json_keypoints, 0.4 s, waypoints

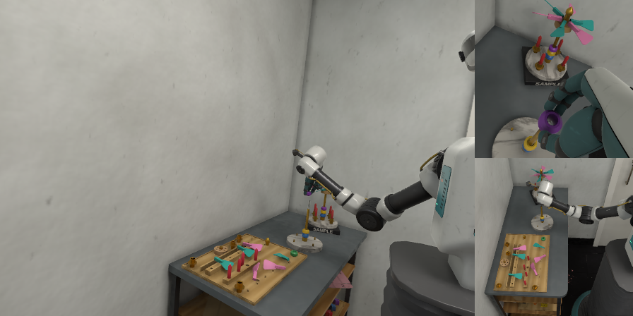R 481 -547 265, 26 -9 -96, -24 -97 3, 25, tips 15 26 124, 23 66 125, 6 67 125, -10 42 56, -22 42 51. Base. Camera 206 744 545, 45 -88 -12, -88 -46 9
{"arm": {"points": [450.0, -536.2, 380.5, 486.2, -525.3, 264.4, 475.3, -569.3, 265.7], "thumb": [15.0, 26.4, 124.3], "index": [23.3, 66.2, 125.4], "middle": [5.9, 67.4, 125.5], "ring": [-9.9, 42.3, 56.1], "little": [-21.6, 41.5, 50.5]}, "base": [0.0, 0.0, 0.000]}

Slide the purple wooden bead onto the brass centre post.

{"arm": {"points": [439.6, -551.9, 375.5, 473.9, -547.4, 259.6, 466.8, -577.5, 260.4], "thumb": [16.2, 36.4, 122.1], "index": [22.7, 61.6, 124.3], "middle": [5.6, 60.9, 123.4], "ring": [-10.0, 42.5, 56.0], "little": [-20.9, 40.7, 51.2]}, "base": [0.2, 0.1, 0.000]}
